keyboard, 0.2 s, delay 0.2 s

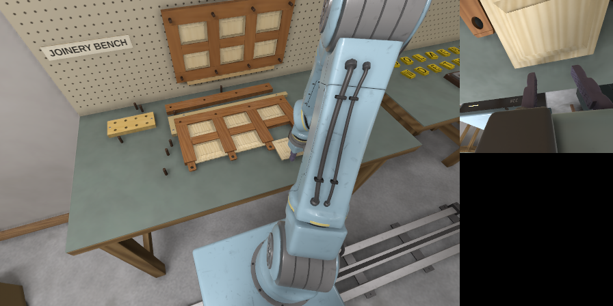R 212 602 427, 0 100 0, 95 0 31, 51. Base. Camera 634, 0 81 59, 100 0 0

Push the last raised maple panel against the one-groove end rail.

> a5 f2 w14
